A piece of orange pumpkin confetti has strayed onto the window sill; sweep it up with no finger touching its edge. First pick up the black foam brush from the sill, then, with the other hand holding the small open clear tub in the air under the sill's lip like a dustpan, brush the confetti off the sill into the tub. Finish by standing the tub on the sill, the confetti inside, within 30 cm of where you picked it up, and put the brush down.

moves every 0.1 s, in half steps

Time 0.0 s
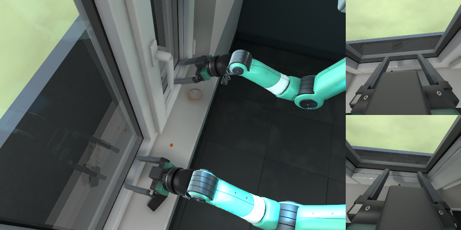C562 R494689396421554529535500594080e599669358 L460689302421554529535500594080e564669264

hold
R500494500 L500494500
R500480500e500482500 L500480500e500482500
R500462500e500464500 L500462500e500464500
R500448500e500448500 L500448500e500448500
R500448500e500442500 L500448500e500442500
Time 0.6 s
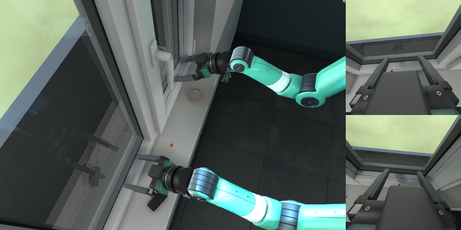C562 R494684396421554529535500594080e598665358 L460685302421554529535500594080e564665264

R500458500e500452500 L500458500e500452500
hold
hold
hold
hold
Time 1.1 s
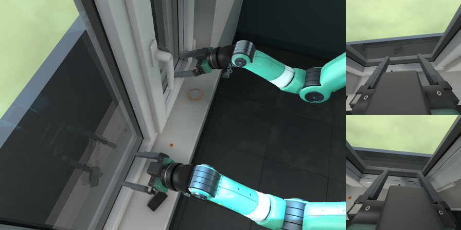C562 R494679396421554529535500594080e599659358 L460680302421554529535500594080e564659264

R507508490 L520510531504514506500
R514518482498502499500 L541520566509528513500
R525530472 L568524600517542524500
R530534468 L584512612527546534500
R537538463498502499500 L588490596535536542500
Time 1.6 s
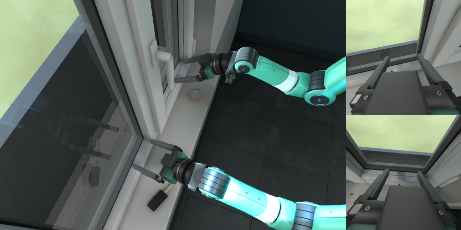C562 R498684392422555529535501594080e602661356 L470683317424541550554497584080e571662262

R540542457498504499500 L579468565541518548500
R545542456 L557452516543494549500
R547542457 L536446478542478546500
R541532465 L519454458532472534500
R529522474 L508470454521472520500
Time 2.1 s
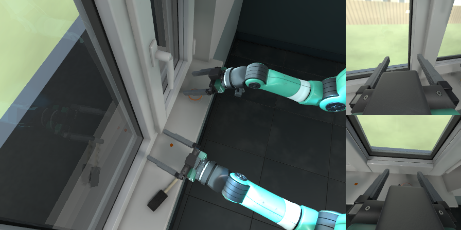C562 R505691384422555530537501593080e612663351 L479675320415506553552492585080e584664257

R521514481e524504492 L501482458514476512500e516498490
R516512486 L498488461511478505500
R516514486 L497494462509480505500
R515510488 L495492461509480505500
R515510488 L495492461509478505500
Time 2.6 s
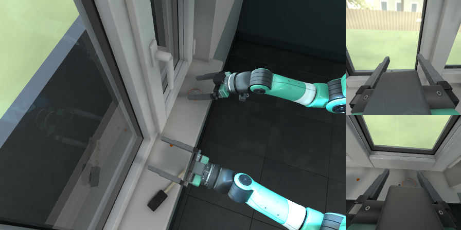C562 R509694381422555530537501593080e616663350 L478672311408496539539487591080e587664256

R526516480 L494494436512466504500
R540522471502500501500 L493500404514450498500
R551526461 L495516378515436492500
R559528458502498501500 L501532366515428483500
R561524459502496501500 L510550370515428474500
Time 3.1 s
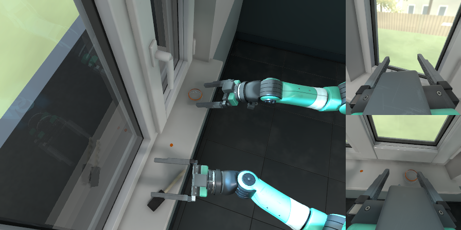C562 R518698375422554531537500593080e625663348 L477674292400497504504478597080e588664255

R564524458502496501500 L521562380515428467500
R566520459501494503500 L534572398515434458500
R567520460501494503500 L544580417514438451500
R566516464501492503500 L557584441515444445500
R562512466501492503500 L567584465516448438500
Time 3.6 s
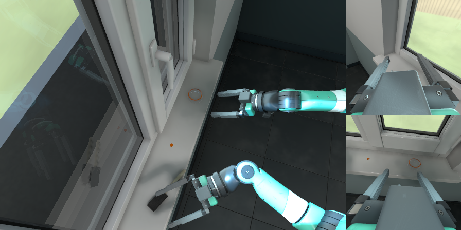C562 R531702367420553528533500594080e639662349 L485688273411527463457475587080e586664257

R558508469501492503500 L578580493517456435500
R553506471501492503500 L587574515519464431500
R548504475501492503500 L591560537519472431500
R543502477501492503500 L592546553520480434500
R539502482 L582530560518486442500
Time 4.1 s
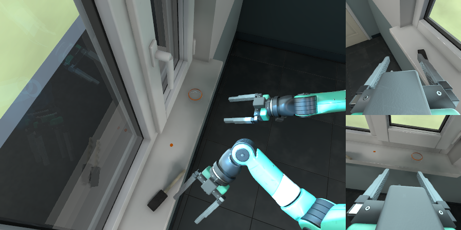C562 R540703362418552524528500596080e650658351 L501701277441565452432491572080e580663264

R533502483500494500500 L569516558516492452500
R523500489 L548506542510496467500
R514500494
hold
L503500504
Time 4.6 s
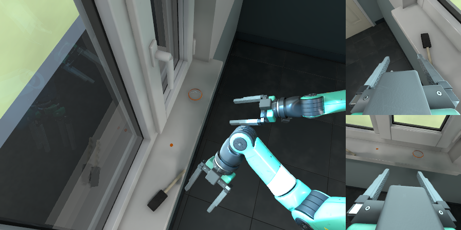C562 R544703360417552523526500596080e654656353 L509702284455577455429500570080e576662268

hold
hold
B502498500
B509489500
B519477500
B527468500
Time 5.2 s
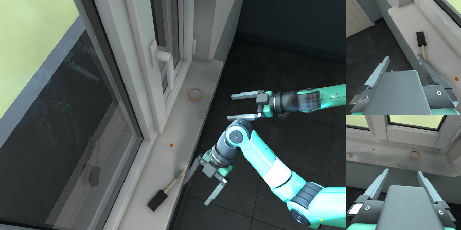C562 R542703367417552523526500596080e653656358 L507702291455578455429500570080e574662273

B529466500
B524472500
B513484500
hold
hold
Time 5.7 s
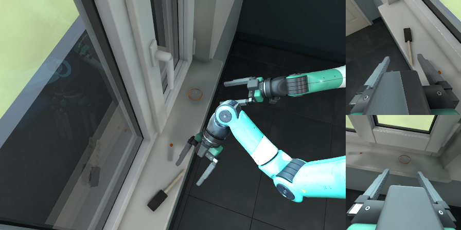C562 R538703379417552522526500597080e647656372 L502702303456577455429500570080e569662288

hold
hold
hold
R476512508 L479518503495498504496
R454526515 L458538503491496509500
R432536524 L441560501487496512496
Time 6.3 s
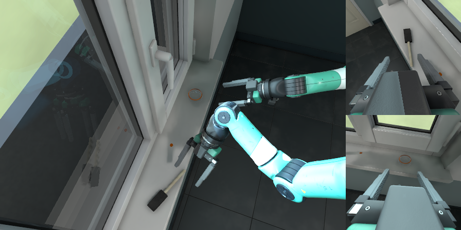C562 R535704380417552523526500597080e645657370 L500704303455576453428500570080e568661288

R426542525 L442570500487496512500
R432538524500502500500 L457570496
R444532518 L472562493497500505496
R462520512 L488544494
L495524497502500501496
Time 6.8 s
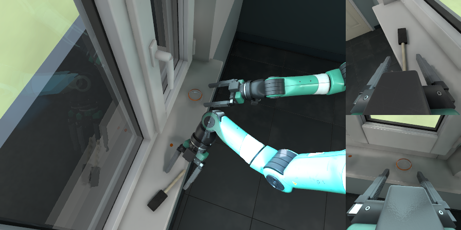C562 R523711384417551523527500596080e632662367 L492717302452570448427500568072e563659293

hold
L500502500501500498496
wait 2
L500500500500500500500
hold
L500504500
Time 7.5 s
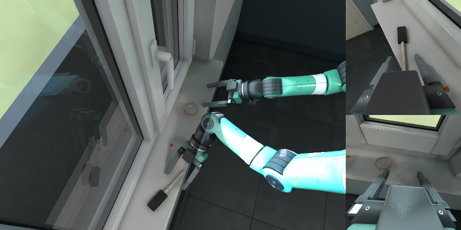C562 R522712384418552523527500596080e631662367 L492718302452571448427500568064e562659293

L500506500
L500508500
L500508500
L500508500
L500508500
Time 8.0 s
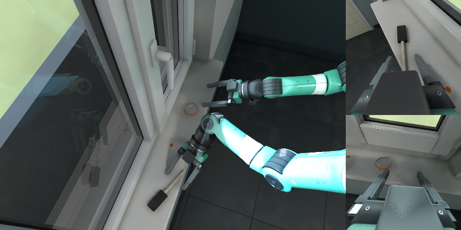C562 R522712384418552523527500596080e631662367 L492719302452571448427500568064e562659294

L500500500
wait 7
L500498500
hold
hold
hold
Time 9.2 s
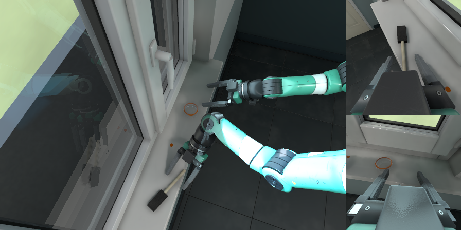C562 R522712384418552523527500596080e631662367 L492719302452571448427500568064e562659294

R496500473500496500496 L500500500500500500460
R489500447500490500500 L500500500500500500460
R475504422500486500496 L500500500500500500460
R462510416500484500496
R447518437 L500500500500500500460
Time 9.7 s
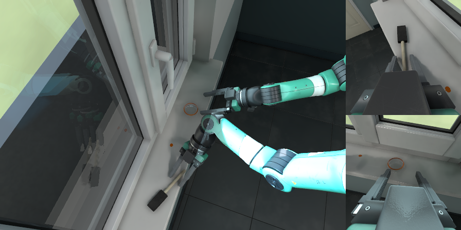C562 R518712374416552518521500598072e629662369 L492719302452571448427500568029e562659294

R436526467500492500495 L500500500500500500464
R435528491
R445524503
R464516504
hold
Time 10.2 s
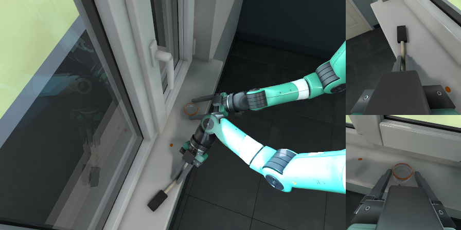C562 R507717372416551516518500598067e617664368 L492719302452571448427500568010e562659294

R493504501
hold
hold
hold
R500500500500500500496 L502476510504504497500
L506454519505506494500
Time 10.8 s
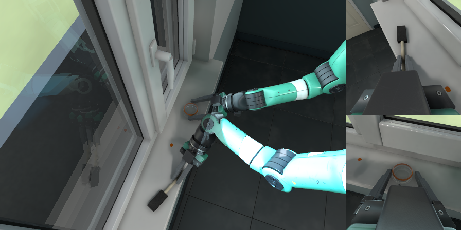C562 R507717372416552516518500598067e616664368 L492718302452571449427500569010e562659293

R500500500500500500496 L511446530509508491500
R500500500500500500496 L512454533510510489500
L511472528
R500500500500500500496
hold
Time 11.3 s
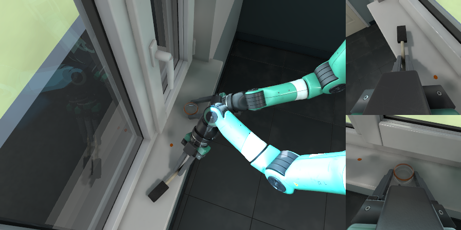C562 R507717372416552516518500598058e616664368 L494710308453576455431500572010e564659293

R500500500500500500496
hold
R500500500500500500496
R503496499500500500505 L500500500
R508478493 L502498510503500499500
R520460483 L505496521505500496500
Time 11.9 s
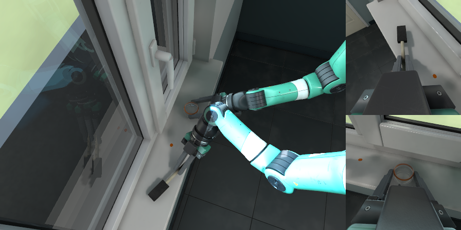C562 R507716371416552516518500598057e616664368 L494710309453577456431500572010e564659293

R541458467 L509494531505500494500
R565470452 L511492539505500494500
R582484441 L514492548508500493500
R589492435 L516490553508500493500
R586504429497498501500 L516490557509500491500
